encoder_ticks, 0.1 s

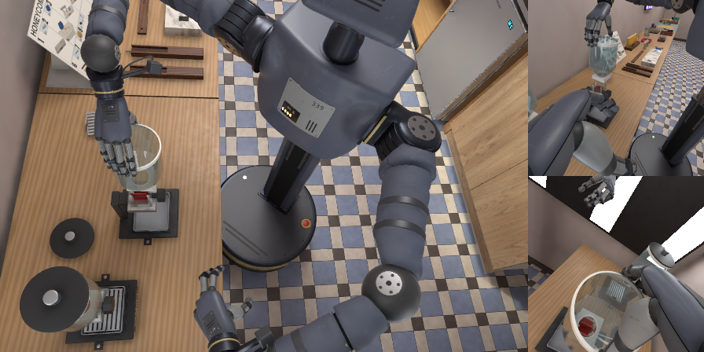R joints -22 88 27 130 100 -54 -3, 403 -273 1203, -2 13 -99, 75 66 7, 96, tips 15 -21 119, 22 116 119, 4 113 123, -13 108 121, -28 102 104. L joints 99 22 -123 55 -13 92 116, 506 111 1182, -65 0 -76, 10 99 -8, 76, tips 15 -1 124, 23 -92 125, 7 -92 126, -10 -40 65, -21 -39 59. Torso joints 870. Base. Camera 618 126 2020, -40 -13 -91, -59 79 15
1797,3049,2353,3522,3185,1429,2011,96,15,-21,119,22,116,119,4,113,123,-13,108,121,-28,102,104,3170,2294,649,2678,1900,3098,3365,76,15,-1,124,23,-92,125,7,-92,126,-10,-40,65,-21,-39,59,870,0,0,2048

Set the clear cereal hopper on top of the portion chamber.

1778,3100,2318,3512,3185,1509,2011,96,12,0,124,20,91,127,5,100,126,-11,100,123,-28,103,103,3171,2295,649,2683,1900,3095,3367,76,15,-1,124,23,-93,125,7,-93,126,-10,-40,65,-21,-39,59,870,0,0,2048
